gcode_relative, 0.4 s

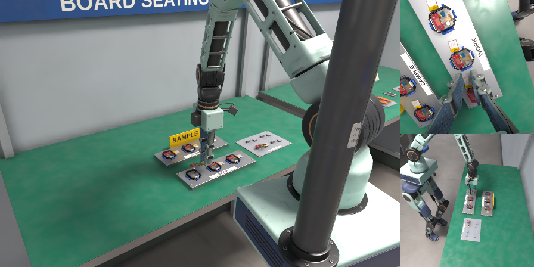R 475 56 861, 0 0 -100, -100 -6 0, 17. Base. Camera -343 435 1413, 82 -35 -46, -39 -92 3

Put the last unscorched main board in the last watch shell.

G91 G1 X-3.6 Y7.9 Z-7.5 A0.0 B0.0 C0.0 S11.7
